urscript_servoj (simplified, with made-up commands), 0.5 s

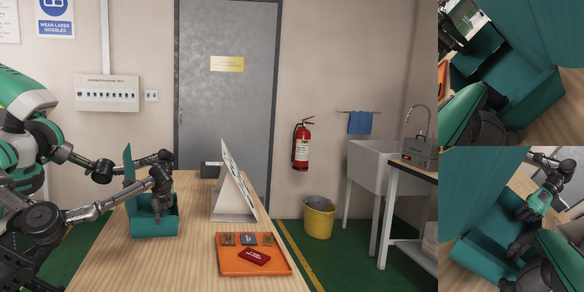R joints 73 31 -44 75 94 -88 -60, 579 -106 73, 1 9 -100, -5 99 9, 33, tips 15 24 124, 24 71 126, 7 74 126, -10 40 66, -21 39 59. L joints 62 22 -30 76 70 -99 -62, 570 122 16, 0 8 -100, 7 99 8, 7, tips 16 -27 125, 22 -49 124, 6 -49 123, -10 -44 56, -22 -42 51. Torso joints 170. Base. Camera 664 -1174 546, 11 97 -20, 99 -11 3
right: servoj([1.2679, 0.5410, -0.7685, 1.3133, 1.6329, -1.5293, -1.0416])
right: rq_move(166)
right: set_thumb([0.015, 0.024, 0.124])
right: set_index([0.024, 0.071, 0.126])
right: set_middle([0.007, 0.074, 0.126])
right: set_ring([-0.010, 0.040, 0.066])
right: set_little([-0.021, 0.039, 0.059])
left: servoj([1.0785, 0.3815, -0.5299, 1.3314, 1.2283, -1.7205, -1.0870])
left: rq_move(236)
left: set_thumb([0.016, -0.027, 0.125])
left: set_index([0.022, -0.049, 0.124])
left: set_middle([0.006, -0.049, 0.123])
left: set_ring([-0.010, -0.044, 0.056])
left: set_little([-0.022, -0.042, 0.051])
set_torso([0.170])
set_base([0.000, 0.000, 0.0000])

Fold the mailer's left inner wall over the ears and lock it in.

right: servoj([1.2970, 0.5331, -0.8135, 1.2988, 1.5726, -1.5541, -1.0227])
right: rq_move(182)
right: set_thumb([0.015, 0.028, 0.124])
right: set_middle([0.007, 0.071, 0.125])
right: set_little([-0.021, 0.039, 0.060])
left: servoj([1.0614, 0.3843, -0.5182, 1.3281, 1.2379, -1.7055, -1.0937])
left: rq_move(255)
left: set_thumb([0.016, -0.045, 0.121])
left: set_middle([0.005, -0.049, 0.123])
left: set_ring([-0.010, -0.043, 0.056])
left: set_little([-0.021, -0.042, 0.051])
